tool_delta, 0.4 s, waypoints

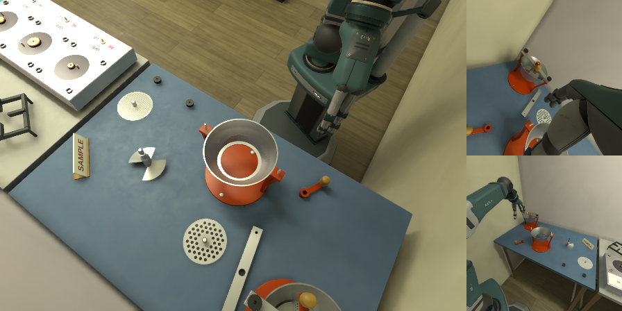R 204 395 296, 1 100 0, -36 0 -93, 96, tips 15 -12 123, 21 106 124, 4 106 125. Camera 741, 3 90 43, 100 -3 0

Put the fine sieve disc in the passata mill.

R479498502500500505483t500512501i500487501m500488500
